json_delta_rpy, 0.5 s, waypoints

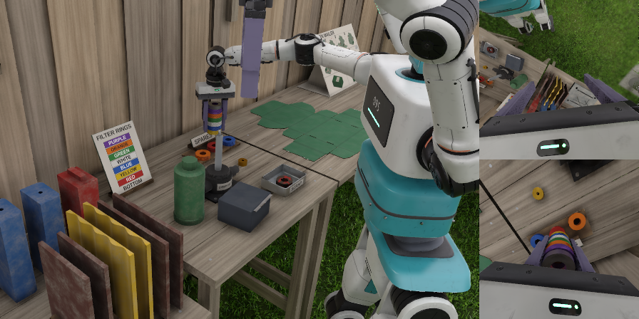R 526 -541 98, 0 0 -100, 96 29 0, 52. L 448 240 573, 0 0 -100, 0 100 0, 128. Base. Camera 477 962 822, -3 -87 -49, -100 0 6

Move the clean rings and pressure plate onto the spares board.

{"right": {"position": {"x": -0.7, "y": 0.5, "z": -6.6}, "rotation": {"roll": 0.2, "pitch": -0.1, "yaw": -0.4}, "grip": 0.33}, "left": {"position": {"x": -0.3, "y": 0.3, "z": 0.0}}}
